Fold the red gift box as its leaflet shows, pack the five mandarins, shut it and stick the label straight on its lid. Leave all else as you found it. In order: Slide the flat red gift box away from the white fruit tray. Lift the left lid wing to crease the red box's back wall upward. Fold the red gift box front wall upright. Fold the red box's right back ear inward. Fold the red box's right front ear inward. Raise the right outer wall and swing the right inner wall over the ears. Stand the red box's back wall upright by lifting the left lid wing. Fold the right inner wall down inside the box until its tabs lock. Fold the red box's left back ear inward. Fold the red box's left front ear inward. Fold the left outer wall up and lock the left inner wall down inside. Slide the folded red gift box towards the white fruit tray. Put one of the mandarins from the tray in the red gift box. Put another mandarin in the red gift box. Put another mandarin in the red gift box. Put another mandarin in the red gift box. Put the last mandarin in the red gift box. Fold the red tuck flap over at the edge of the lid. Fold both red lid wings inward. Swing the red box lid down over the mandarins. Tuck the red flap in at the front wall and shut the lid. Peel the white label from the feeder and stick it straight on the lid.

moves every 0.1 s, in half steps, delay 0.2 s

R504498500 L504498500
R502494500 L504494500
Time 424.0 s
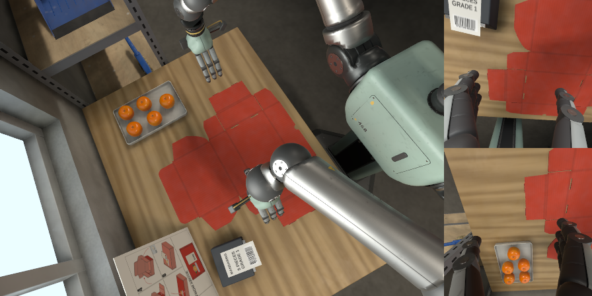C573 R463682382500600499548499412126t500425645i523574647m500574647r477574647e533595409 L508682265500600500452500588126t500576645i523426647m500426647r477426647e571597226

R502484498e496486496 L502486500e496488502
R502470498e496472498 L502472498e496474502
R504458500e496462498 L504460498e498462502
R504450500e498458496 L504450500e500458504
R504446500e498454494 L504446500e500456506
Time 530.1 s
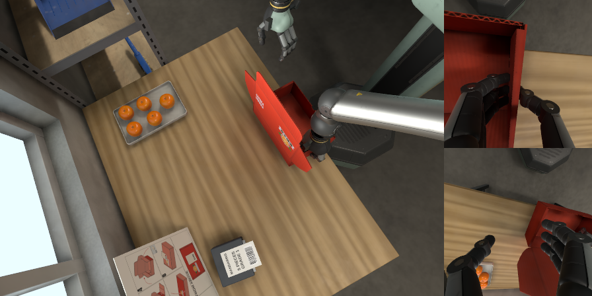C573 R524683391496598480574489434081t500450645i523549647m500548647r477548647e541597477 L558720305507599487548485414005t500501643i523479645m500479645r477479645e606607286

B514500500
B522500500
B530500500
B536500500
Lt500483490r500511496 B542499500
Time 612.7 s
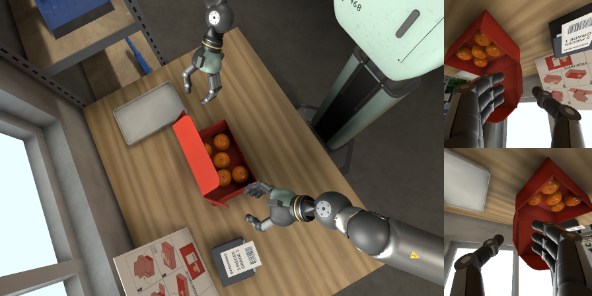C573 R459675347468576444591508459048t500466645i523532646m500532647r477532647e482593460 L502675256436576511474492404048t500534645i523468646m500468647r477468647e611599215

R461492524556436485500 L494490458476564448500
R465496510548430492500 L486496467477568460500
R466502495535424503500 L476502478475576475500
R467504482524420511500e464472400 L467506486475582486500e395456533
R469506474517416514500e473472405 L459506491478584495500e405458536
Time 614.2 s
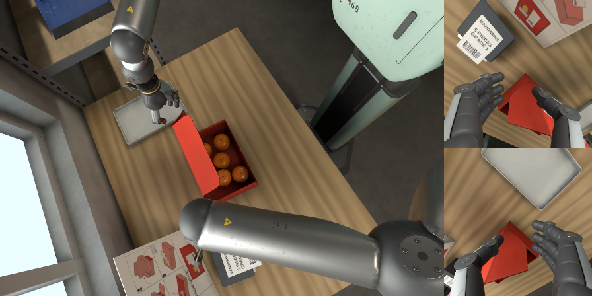C573 R432681330499600495524505597048t500466645i523532646m500532647r477532647e464578395 L472680246495600502410495543047t500533645i523468646m500468647r477468647e544583240

R504498497
hold
hold
R508498493 L503498511
R519498483500498500500 L503498524
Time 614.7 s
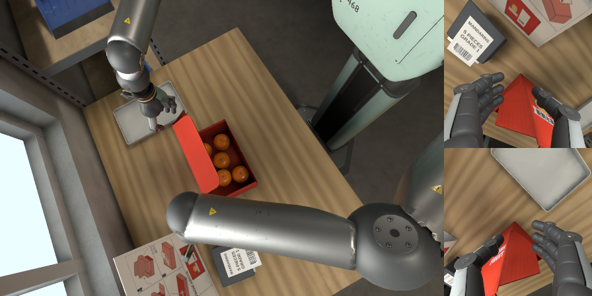C573 R431681327499600495522505597048t500466645i523532646m500532647r477532647e464579393 L469680247495600502411495545047t500533645i523468646m500468647r477468647e542583242

R532500472 L502500542
R540500465 L503500552499498502500
R544500465 L504500555
R544500470499500502500 L508502552502500501500
R547504480495500502500 L517506548504500505500
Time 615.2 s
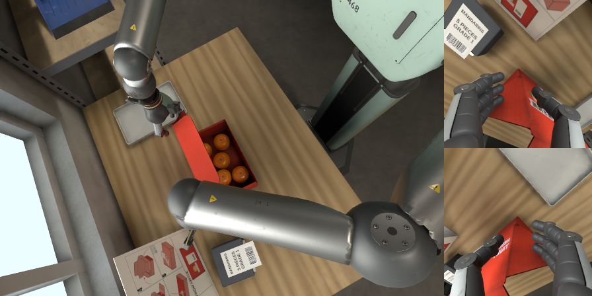C573 R438681321499600495521505598048t500466645i523532646m500532647r477532647e465579388 L469681256495600502410494544047t500533645i523468646m500468647r477468647e541584243

R547508494492500502500 L526510540505500507500
R545512509487500502500r500497500 L538514530506500510500
R547518519485500503500 L546518525507500513500r500502499
R548522524483500502500r500496500 L547522522507500516500r500503499
R546524523483500502500 L546526521509500516500
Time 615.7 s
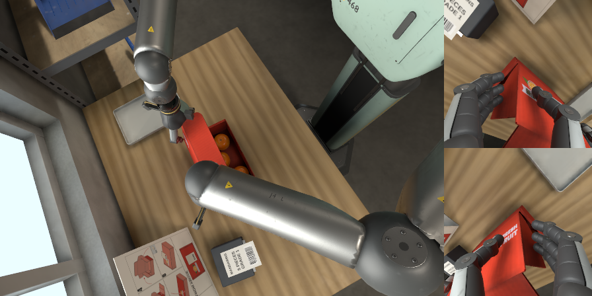C573 R449684318497599488521513597048t500466645i523532646m500532647r477534647e463582396 L475684267488599505411487544048t500533645i523468646m500468647r477466647e549587235

R542530523482500504500 L545534518509500516500t500500499
R539534521482500504500r500496499 L540536515509500516500r500503500
R533538518482500504500 L536540513507500516500
R528538515482500504500t500501500e503528545 L530538512507500516500
R520530513487500502500e503522531 L521528507506500510500
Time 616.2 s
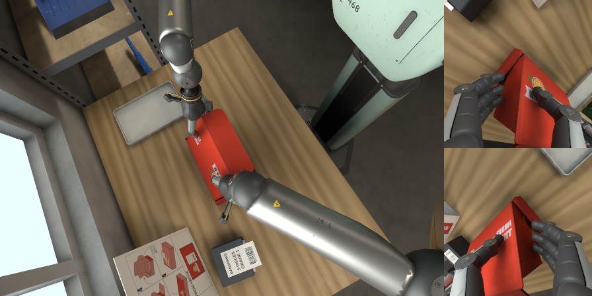C573 R460691324493596471520529593048t500466645i523532646m500532647r477533647e463589413 L486691272473595513415470542049t500535645i523468646m500468647r477467646e564595225

R513518509493500501500r500496499 L514518503503500506500t500499500m500501500r500502500
R507510504t500502500 Lt500496500i500502500m500502500r500503500
R505504503r500496499 L504504502t500494500i500503500m500503500
R502500501500500500500 Lr500504499
R502500501t500503500 Lm500503500r500505499
